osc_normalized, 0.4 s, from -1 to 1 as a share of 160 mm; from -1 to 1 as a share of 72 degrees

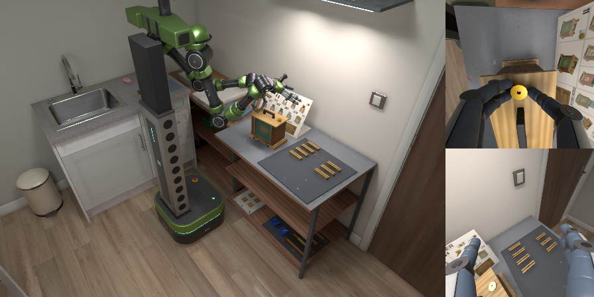R 472 -559 451, 71 -50 -50, -57 -82 0, 126, tips 0 -75 146, 12 74 147, -12 74 147. L 493 -260 209, -2 0 -100, 100 -7 -2, 24, tips 0 21 145, 12 -20 146, -12 -20 147. Base. Camera -762 -1573 1331, 45 63 -63, 79 -61 -4

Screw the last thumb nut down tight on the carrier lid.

[0.000, 0.000, 0.000, 0.000, 0.000, 0.000, -1.00, 0.000, 0.000, 0.000, 0.000, 0.000, 0.000, 0.000, 0.000, 0.000, -0.004, -0.001, -0.004, 0.005, 0.002, 0.621, 0.55, 0.000, 0.008, 0.000, 0.000, -0.008, -0.001, 0.000, -0.014, 0.000, 0.000, 0.000, 0.000]
